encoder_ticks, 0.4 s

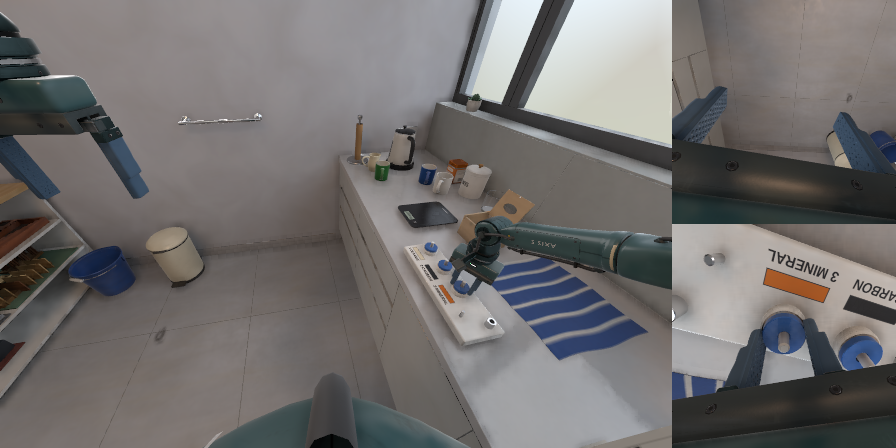R joints 82 51 -111 72 -86 62 -109, 515 -376 59, 0 0 -100, 76 65 0, 40. L joints 143 61 -113 103 -60 108 -138, 379 316 461, 0 0 -100, 0 100 0, 110. Torso joints 464. Base. Camera 116 -1 605, 79 -1 -62, -1 -100 0
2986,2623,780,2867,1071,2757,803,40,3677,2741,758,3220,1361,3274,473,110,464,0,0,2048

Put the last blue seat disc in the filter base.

2985,2622,780,2866,1071,2756,803,55,3677,2741,758,3220,1361,3274,473,110,464,0,0,2048
